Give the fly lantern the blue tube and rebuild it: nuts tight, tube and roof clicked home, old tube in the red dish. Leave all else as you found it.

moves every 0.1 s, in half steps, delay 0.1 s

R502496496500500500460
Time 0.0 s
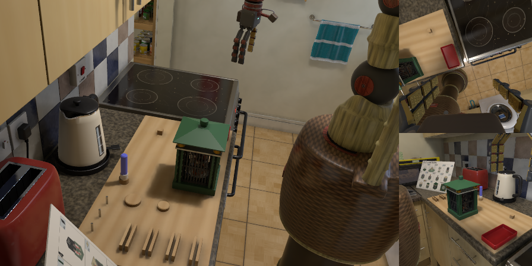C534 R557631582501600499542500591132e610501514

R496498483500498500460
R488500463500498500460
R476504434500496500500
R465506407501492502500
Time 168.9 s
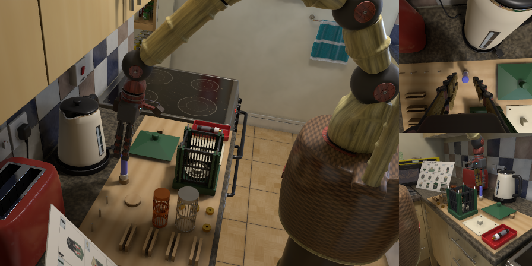C534 R463676482490599501516500599042e550536481

R504536502498500488500
R504532502498500491500
R506526501499500493500
R506514501499500496500
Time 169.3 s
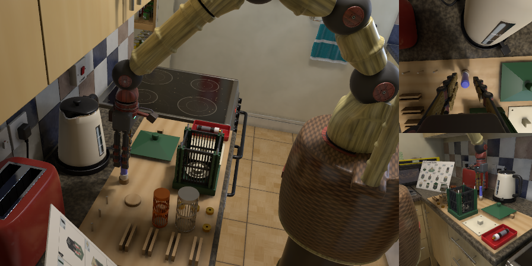C534 R463684482498600500516500599042e544544482

hold
hold
R503494500498500501468
hold
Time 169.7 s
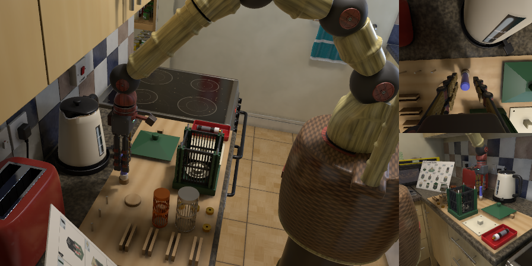C534 R464686482500600500516500599042e543546482

R501496502
hold
hold
hold
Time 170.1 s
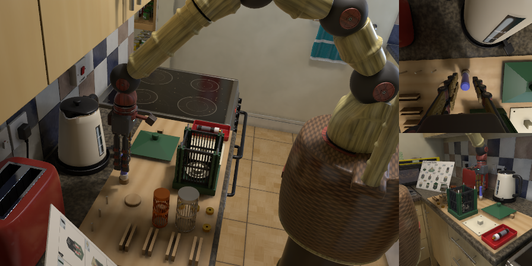C534 R464686482500600499516501599036e543546482

hold
hold
hold
hold
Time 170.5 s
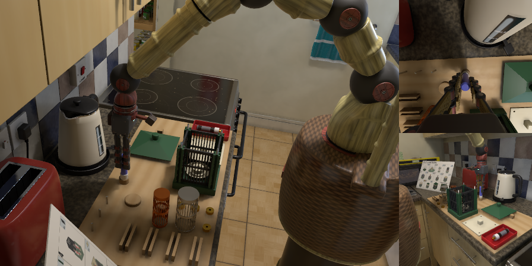C534 R464686482500600499516501599019e543546482

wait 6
R504496502
hold
R503494503
hold
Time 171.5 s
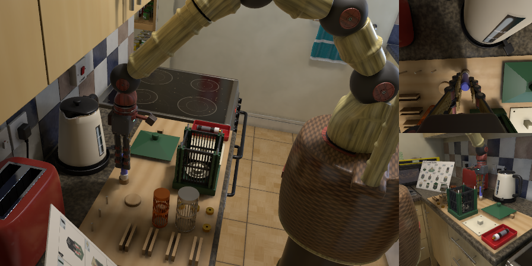C534 R464686482500600499516501599018e543546482

hold
R504482502
R506468501
R513450503
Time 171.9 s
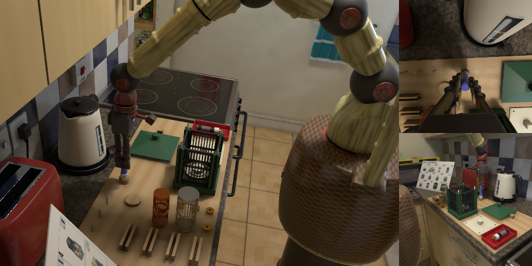C534 R464685482500600499516501599018e543545482

R526446507
R556454514
R587472521502500499500
R604482526
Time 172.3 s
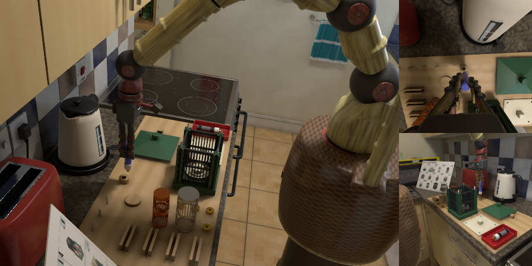C534 R469676483500600499516501599018e549536483

R601478525
R589458523
R573436520
R547410516
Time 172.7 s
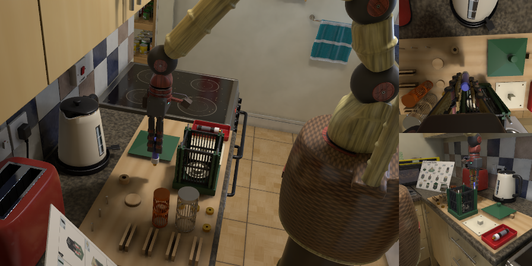C534 R489671488499600500516500599018e562525485

R529398510
R518392509
R523398509
R552426509
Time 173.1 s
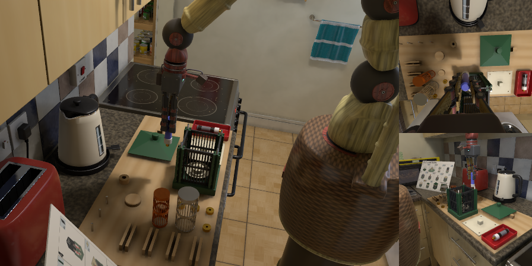C534 R496652491499600500516500599018e576512485

R582456508
R603484506
R602496504
R578508503
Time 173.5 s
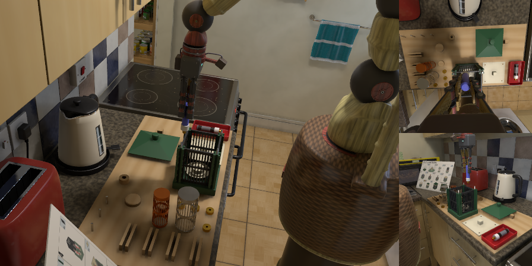C534 R511642492499600500516500599018e592504485

R548516502
R520512502
hold
hold
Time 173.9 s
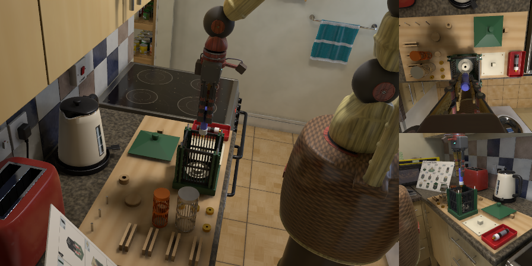C534 R522645493500600500516500599018e597502485

hold
hold
hold
R504512502
